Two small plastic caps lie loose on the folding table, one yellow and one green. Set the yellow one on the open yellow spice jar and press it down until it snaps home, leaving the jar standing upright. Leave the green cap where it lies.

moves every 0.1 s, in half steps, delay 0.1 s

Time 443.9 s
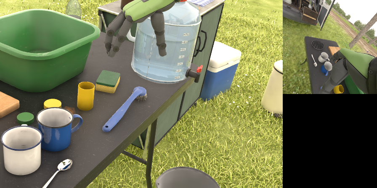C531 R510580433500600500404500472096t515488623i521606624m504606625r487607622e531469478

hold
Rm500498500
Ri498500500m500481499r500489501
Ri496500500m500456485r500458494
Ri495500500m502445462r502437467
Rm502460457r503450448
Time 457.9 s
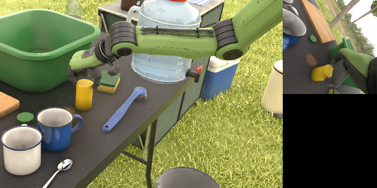C531 R477633481505593536401499517027t513517624i514575625m506545563r490543556e571583476

R504524504
hold
hold
R504516504
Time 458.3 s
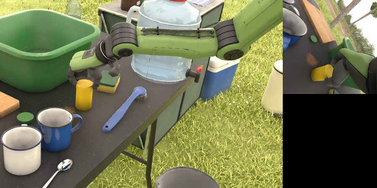C531 R477633481504593537401498515027t512517624i514575625m506545563r490543556e571583476

R502508502500504498500
R500502502498506498500
R500498502t504527494i505473493
R500498500500502498500t500510499i501491499
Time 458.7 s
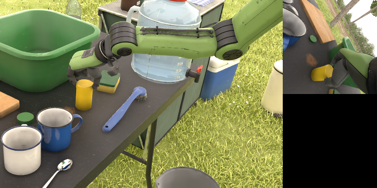C531 R477633481505593536402498517028t513517624i514575625m506545563r490543556e571583476

Rt499500500i499501500
Rt499498500i498502500
Rt499498500i499503500
Rt500497500i500503500
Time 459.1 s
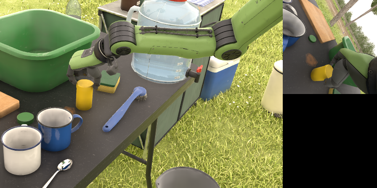C531 R477633482506593536402499518030t513515624i514577625m506545563r490543556e571583476

Rt501494500i501507500m500499505r500498504
Rt502496500i501504500m500498507r500497506
Rt502498500m500498508r500498508
Rt501501500m500500506
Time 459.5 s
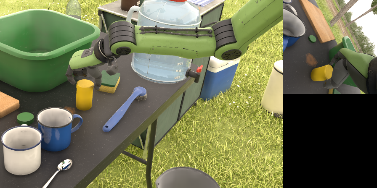C531 R477633482506593536402499518038t514510624i514583626m506543567r490541559e571583476

R500498500t500497500i500504500m500501504r500500504
R500490500500502500500t500493500i500507500
R502478500
R508460497502506502500m500500501
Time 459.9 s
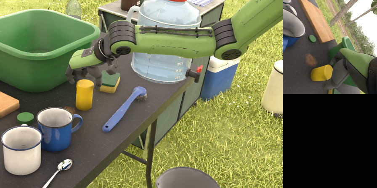C531 R477632482506593536402499519043t514507624i515587626m506544573r490540566e571583476

R515444493502510500500
R525436488502510500500
R533438485502510500500
R529454488502508500500
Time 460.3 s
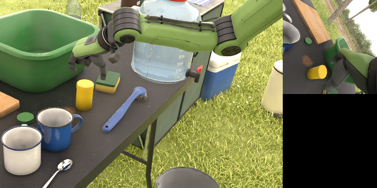C531 R481621480508593537403498525049t515503624i515590625m506544574r490540566e571581479

R519474490
R510488495500502500500
hold
hold
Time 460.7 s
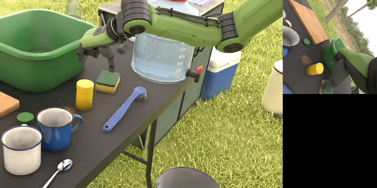C531 R485614478509592537404498528049t515503624i515590625m506544574r490540566e572580482

hold
hold
hold
hold
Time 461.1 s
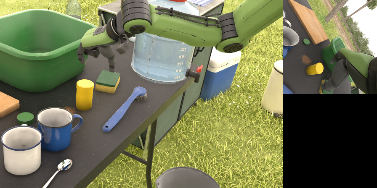C531 R485614478509592537404498528049t515503624i515590625m506544574r490540566e572580482

hold
hold
hold
hold
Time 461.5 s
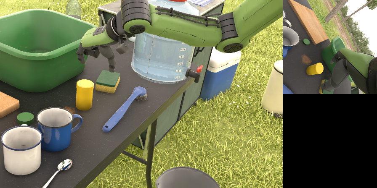C531 R485614478509592537404498528049t515503624i515590625m506544574r490540566e572580482

done
